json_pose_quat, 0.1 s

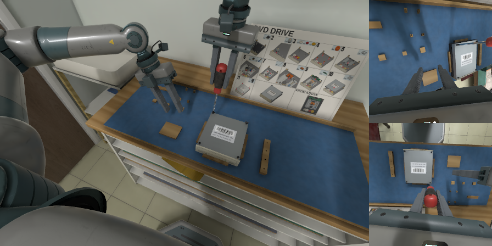R 567 97 198, 0 1 -100, 12 99 1, 33. L 506 238 79, -1 -40 -92, -2 -92 40, 50. Camera 126 32 510, 59 25 -77, 39 -92 0
{"right": {"position": [0.567, 0.097, 0.198], "rotation": [0.001, -0.061, -0.998, -0.004], "gripper": 0.033}, "left": {"position": [0.506, 0.238, 0.079], "rotation": [0.205, 0.979, -0.012, -0.002], "gripper": 0.050}}

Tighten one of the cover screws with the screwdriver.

{"right": {"position": [0.567, 0.097, 0.197], "rotation": [-0.008, -0.395, -0.919, -0.008], "gripper": 0.023}}
